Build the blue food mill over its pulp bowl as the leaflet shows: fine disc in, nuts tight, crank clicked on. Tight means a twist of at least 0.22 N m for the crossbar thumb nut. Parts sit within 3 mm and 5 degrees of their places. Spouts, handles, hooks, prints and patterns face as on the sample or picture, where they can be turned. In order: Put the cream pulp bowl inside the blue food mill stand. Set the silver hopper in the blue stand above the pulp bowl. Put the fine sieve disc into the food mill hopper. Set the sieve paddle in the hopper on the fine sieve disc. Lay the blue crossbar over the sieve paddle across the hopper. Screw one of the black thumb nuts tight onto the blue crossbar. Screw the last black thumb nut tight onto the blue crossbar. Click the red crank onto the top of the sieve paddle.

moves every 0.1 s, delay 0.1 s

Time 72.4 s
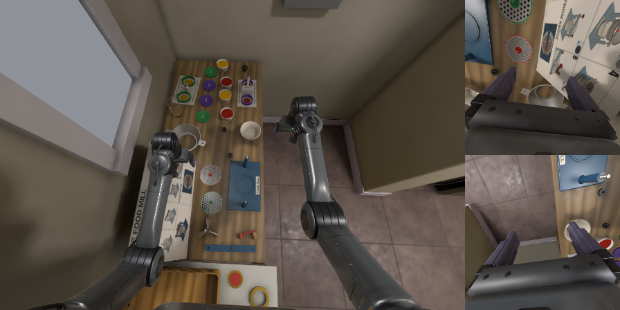C569 R560686343500600500400500505094e560631252 L445694315500600500400500506094e437646225

hold
B501497498
B505488493
B510477486
B515466480
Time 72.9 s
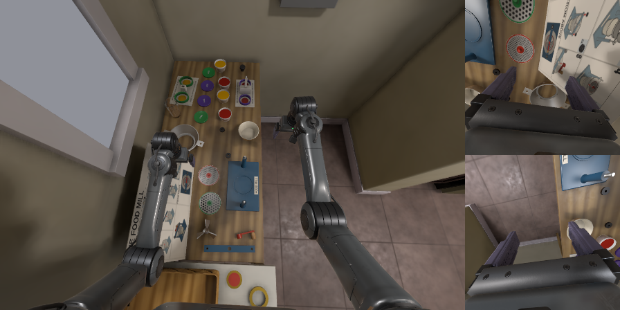C569 R564689348500600500400500506094e563634258 L448697320500600500400500506094e440650230

B519457475
B522450470
B524445467
B525442466
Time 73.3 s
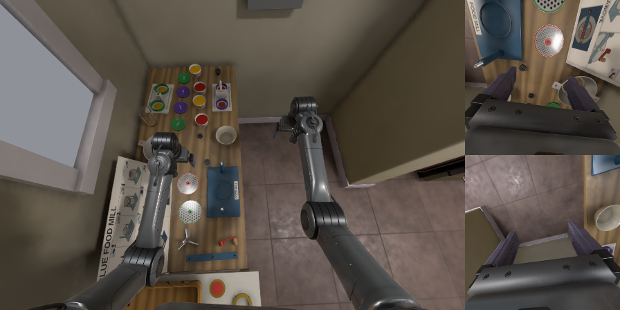C569 R560691343500600500400500506094e555636252 L445699316500600500400500507094e433652224

B524442466
B523445467
B521450470
B519457474
